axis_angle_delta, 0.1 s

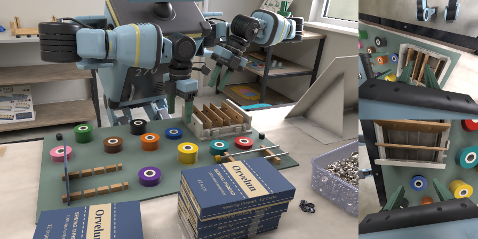R 445 -86 76, 0 1 -100, 99 13 0, 74. L 397 84 130, -6 -42 -91, 14 90 -42, 30. Base. Camera 1150 -496 454, -78 45 -44, 49 87 2

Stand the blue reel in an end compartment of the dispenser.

right position: 0.1 -1.1 -0.2; rotation: 0.00 0.00 -1.00 9.3
left position: 0.0 0.0 0.0
base: 0.0 0.0 0.0
